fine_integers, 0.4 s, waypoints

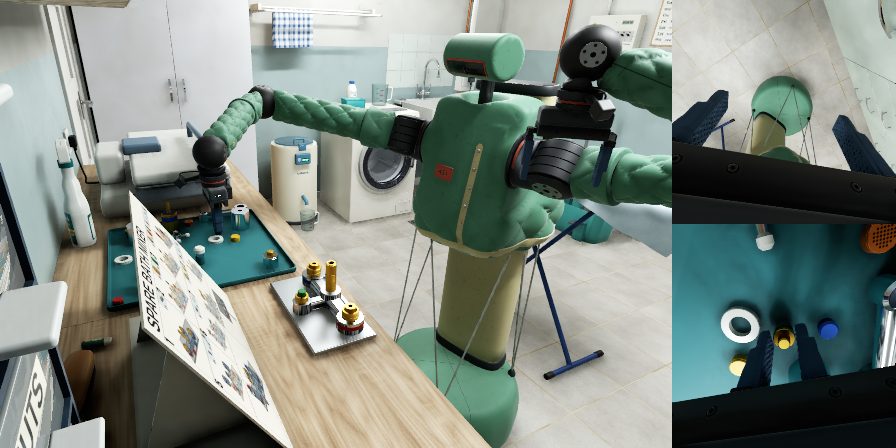R 725 -386 891, 0 0 -100, -29 -96 0, 24. L 416 360 1157, -1 0 -100, 50 -86 0, 110. Base. Camera 1226 622 1384, -63 -66 -41, -73 68 2
72548,-38573,89090,31072,-4617,-29,2425,41604,36043,115710,-30323,-8178,102,11000,0,0,0

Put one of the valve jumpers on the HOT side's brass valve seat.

72558,-38585,89644,31079,-4627,-13,48,41606,36048,115706,-30317,-8175,102,11000,-1,1,2
